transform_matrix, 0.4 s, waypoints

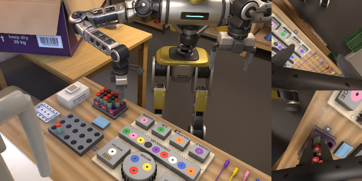R 300 -302 94, 0 0 -100, 98 18 0, 20. L 392 99 322, 0 0 -100, 0 100 0, 110. Base. Camera 1165 -178 797, -79 -5 -62, -8 100 1
right matrix: -0.178 0.984 -0.003 0.300 0.984 0.178 0.002 -0.302 0.003 -0.003 -1.000 0.094; gripper: 0.020
left matrix: -1.000 -0.002 0.000 0.392 -0.002 1.000 -0.001 0.099 0.000 -0.001 -1.000 0.322; gripper: 0.110
base: 0.000 0.000 0.000

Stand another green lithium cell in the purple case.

right matrix: -0.176 0.984 -0.001 0.300 0.984 0.176 0.002 -0.302 0.002 0.000 -1.000 0.073; gripper: 0.014
